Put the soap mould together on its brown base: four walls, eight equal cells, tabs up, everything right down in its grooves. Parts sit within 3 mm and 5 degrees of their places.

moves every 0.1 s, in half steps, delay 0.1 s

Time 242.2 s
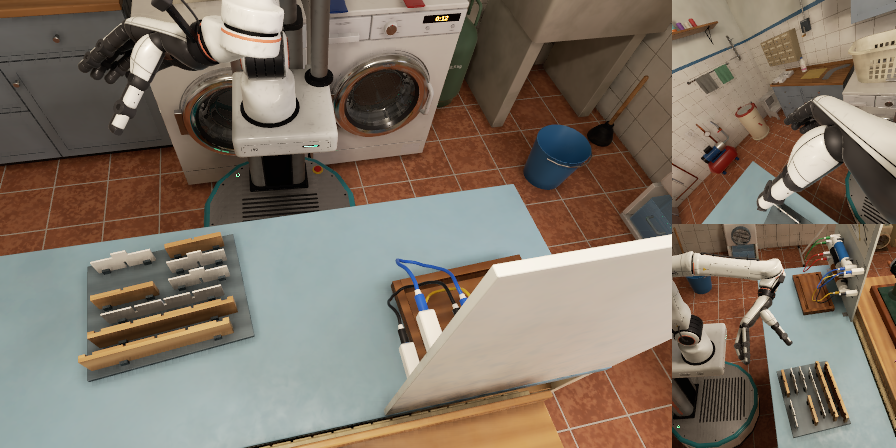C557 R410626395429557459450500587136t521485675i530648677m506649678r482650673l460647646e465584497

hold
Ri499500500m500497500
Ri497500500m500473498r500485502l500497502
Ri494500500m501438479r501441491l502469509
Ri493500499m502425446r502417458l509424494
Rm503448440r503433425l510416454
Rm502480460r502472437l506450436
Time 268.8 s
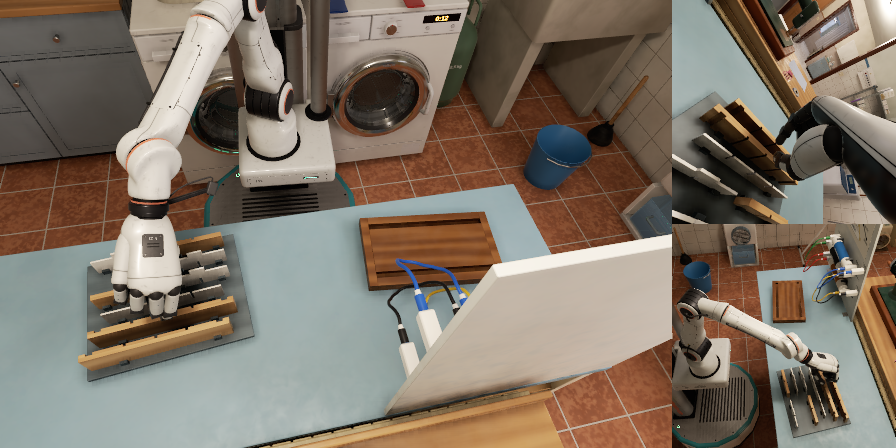C557 R422703334469594484529493405000t522558673i532584676m501561603r483557592l469556583e459622471

Rt501508496i499494497m500499495r500501496l501501497
Rt500499500i496502501m500500495r500501496l501501497
Rt499491503i495509503m500500495r499501496l501501497
Rt499485505i495515504m500500495r499501496l501501497
Rt499483505i495515503m499501511r500499508l501497508
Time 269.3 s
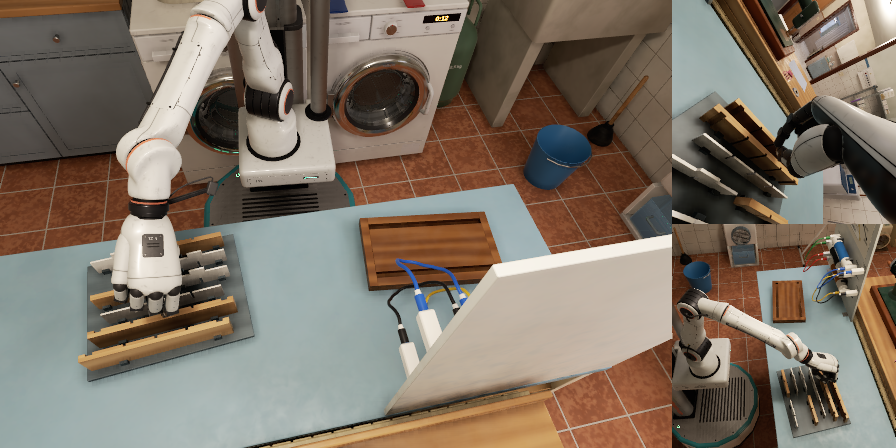C557 R422703334469594484529493405000t522564671i533581675m502560595r484558585l469558577e459622471

Ri495503502
Ri496497501m500502510
hold
Ri498489499
Rt501507498i499492497m500503503r500501499l501500499
Rt502518495i501481494m500503500r500501496l502501496
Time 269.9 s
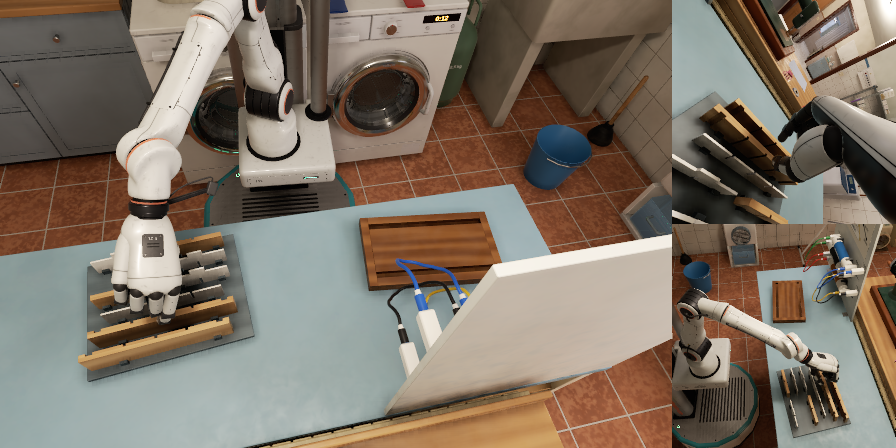C557 R422703334469594484529493405010t521547676i528598680m501559602r484557593l469555585e459622471

Rt503526491i503473491m500501497
Rm501500496r500501496l502501496
Rt501510496i500489496m501499495r500501496l501501496
Rt500504499i497497499m500500495r500501496
Rt499496501i496503501m500500495r499501496l500501497
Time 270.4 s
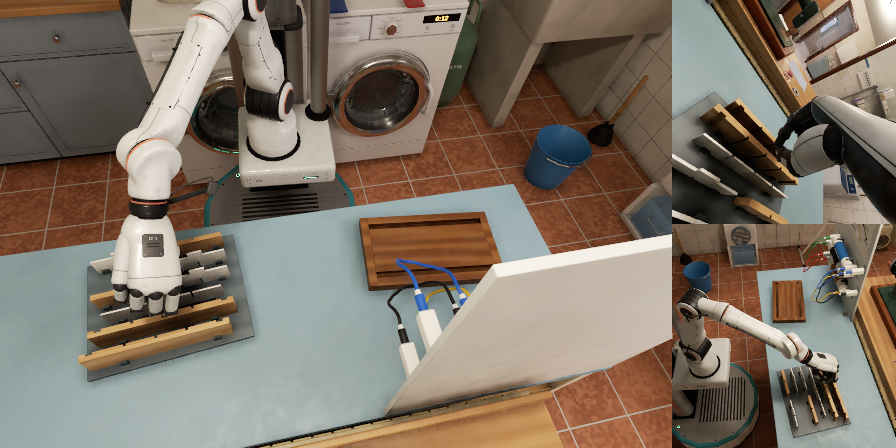C557 R422703334469594484529493405000t523566671i532579674m501560598r484558589l469557580e459622471

Rt498481505i495518504m499500502r500499503l501499503
Ri497511504m499502512r500499508l501498507
Ri499501503l501498507
Rt501505499i500496499m500502506r500500502l501500502
Rt502518495i501483494m501503500r500501496l501501497
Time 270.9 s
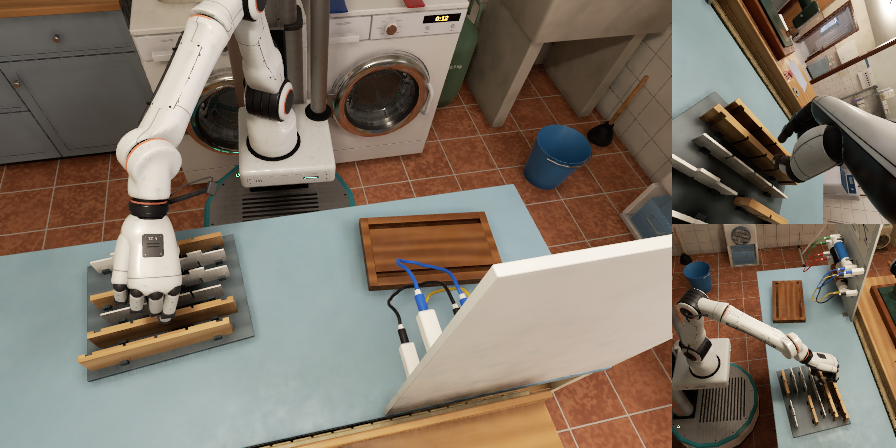C557 R422703334469594484529493405009t521548676i528597680m500559601r484557593l469555584e459622471

Rt503527491i502473490m501501498l502501496
Rt502519493i502478493m500500496r500501496l502501496
Rt501508496i500491497m500500495r499501496l501501497
Rt500499500i497501500m500500495r499501496l501501497
Rt499492502i496508502m500500495r499501496l500501497
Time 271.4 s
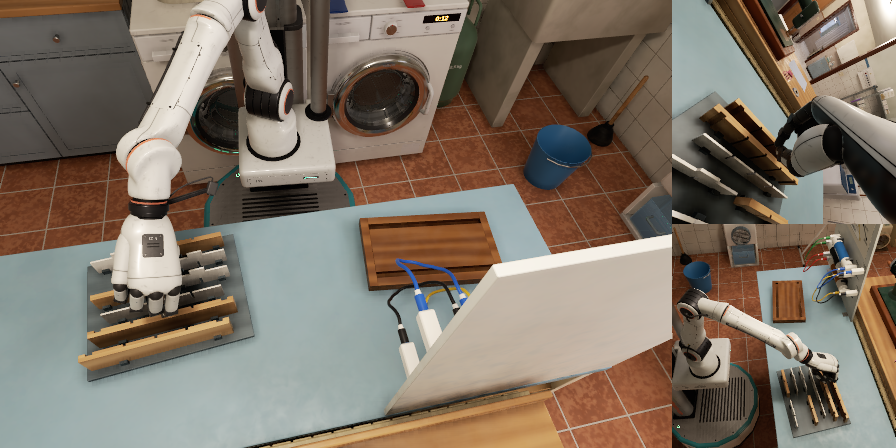C557 R422703334469594484529493405000t523566671i532580674m501560597r484558588l469557579e459622471

Rt499486505i497514504m500500495r500501496l500501497
Rt499489504i497510503m500501497r500501496l500501497
Rt501505498i499494498m500503500r500502498l501500498
Rt502519492i500480493
Rt503520492i501480493m499502500r500501498l501500499
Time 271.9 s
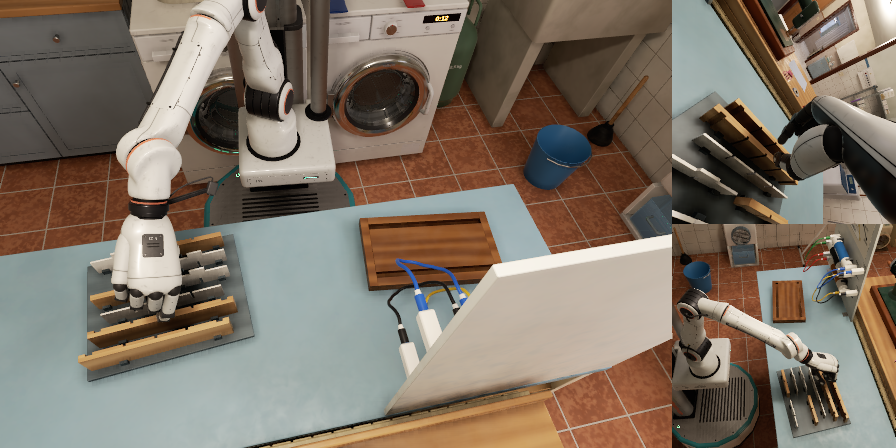C557 R422703334469594484529493405002t521554675i527592677m502561591r484559582l468559574e459622471

Rt501511496i500488496m500501499r500501498
Rt501504499i499495499m500501497r500501497l500501497
Rt500496501i498502501m500500496r500501497
Rt499489503i497509502m500500496r500501497l500501497
Rt499482505i497512504m499499518r501496515l502496513
